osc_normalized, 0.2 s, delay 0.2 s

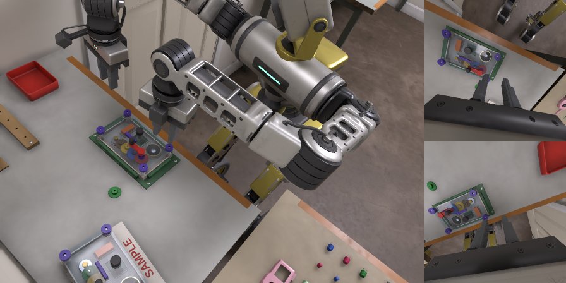R 425 -238 146, -1 0 -100, 0 -100 0, 29. L 409 -32 142, 0 0 -100, -34 94 0, 29. Base. Camera 719 316 737, -51 -36 -78, -74 65 18

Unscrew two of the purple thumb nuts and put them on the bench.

[0.082, 0.103, -0.033, -0.005, 0.005, -0.661, 0.47, -0.063, 0.010, -0.030, 0.001, -0.002, 0.191, 0.47, 0.000, 0.000, 0.000]
